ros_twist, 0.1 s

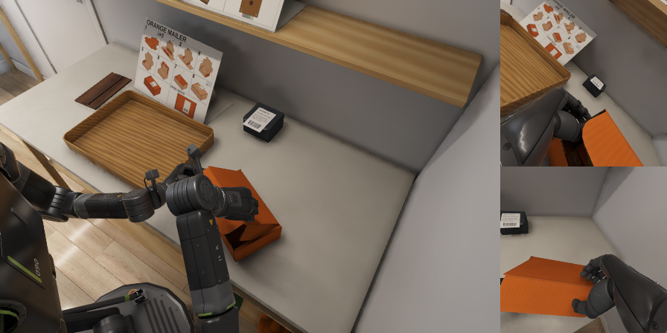R 475 -38 214, -2 33 -94, 96 -26 -11, 46, tips 15 16 124, 21 77 125, 4 77 125, -13 78 122, -27 80 109. L 482 142 123, 90 -32 -31, -30 -95 9, 0, tips 15 -38 124, 22 -52 125, 4 -53 125, -12 -56 121, -27 -50 109. Base. Camera 308 -417 894, 31 54 -78, 87 -49 1

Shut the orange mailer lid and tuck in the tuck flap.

right_twist: {linear: {x: 0.018, y: 0.147, z: -0.031}, angular: {x: -0.53, y: 0.18, z: 0.53}}
right_gripper: {position: 0.049}
right_thumb: {thumb_x: 0.000, thumb_y: 0.000, thumb_z: 0.000}
right_index: {index_x: 0.000, index_y: 0.000, index_z: 0.000}
right_middle: {middle_x: 0.000, middle_y: 0.000, middle_z: 0.000}
right_ring: {ring_x: 0.000, ring_y: 0.018, ring_z: 0.000}
right_little: {little_x: 0.000, little_y: 0.020, little_z: 0.000}
left_twist: {linear: {x: 0.000, y: 0.000, z: 0.000}, angular: {x: 0.00, y: 0.00, z: 0.00}}
left_gripper: {position: 0.000}
left_thumb: {thumb_x: 0.000, thumb_y: 0.000, thumb_z: 0.000}
left_index: {index_x: 0.000, index_y: 0.000, index_z: 0.000}
left_middle: {middle_x: 0.000, middle_y: 0.000, middle_z: 0.000}
left_ring: {ring_x: 0.000, ring_y: 0.000, ring_z: 0.000}
left_little: {little_x: 0.000, little_y: 0.000, little_z: 0.000}
cmd_vel: {linear: {x: 0.000, y: 0.000}, angular: {z: 0.00}}
